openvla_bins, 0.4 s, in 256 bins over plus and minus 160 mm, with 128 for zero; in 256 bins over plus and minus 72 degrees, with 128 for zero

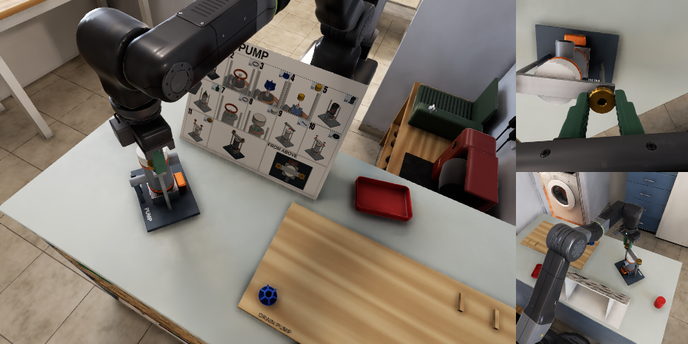R -190 -22 547, -9 59 80, 60 67 -43, 29. Base. Camera 646, 9 -59 -80

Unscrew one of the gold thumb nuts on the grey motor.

128 128 128 136 74 55 44 128 128 128
